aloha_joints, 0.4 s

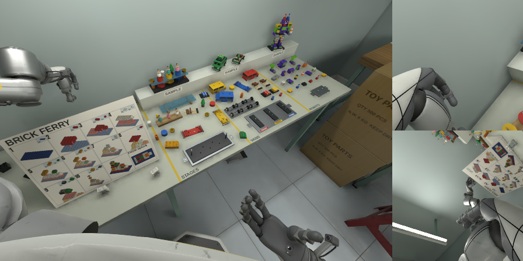R joints -43 20 -23 127 -39 62 -129, 228 -133 334, 13 28 95, 43 85 -31, 104, tips 9 -10 133, 25 112 135, 7 113 135, -11 113 131. L joints 68 104 -100 118 37 -38 88, 552 577 251, 5 3 -100, -91 -40 -6, 24, tips 15 -23 122, 17 -78 124, 7 -47 80, -11 -44 71. Torso joints 810. Base. Camera 124 16 701, 60 11 -80, 19 -98 0
[1.195, 1.820, -1.750, 2.056, 0.639, -0.671, 1.543, 0.23, 0.015, -0.023, 0.122, 0.017, -0.078, 0.124, 0.007, -0.047, 0.080, -0.011, -0.044, 0.071, -0.754, 0.348, -0.410, 2.213, -0.677, 1.090, -2.248, 1.00, 0.009, -0.010, 0.133, 0.025, 0.112, 0.135, 0.007, 0.113, 0.135, -0.011, 0.113, 0.131, 0.810, 0.000, 0.000, 0.000]

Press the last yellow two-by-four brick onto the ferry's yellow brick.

[1.265, 1.713, -1.662, 2.154, 0.694, -0.872, 1.548, 0.23, 0.016, -0.023, 0.122, 0.017, -0.078, 0.124, 0.007, -0.047, 0.080, -0.011, -0.043, 0.071, -0.754, 0.348, -0.410, 2.213, -0.678, 1.090, -2.248, 1.00, 0.009, -0.010, 0.133, 0.025, 0.112, 0.135, 0.007, 0.113, 0.135, -0.011, 0.113, 0.131, 0.810, 0.000, 0.000, 0.000]
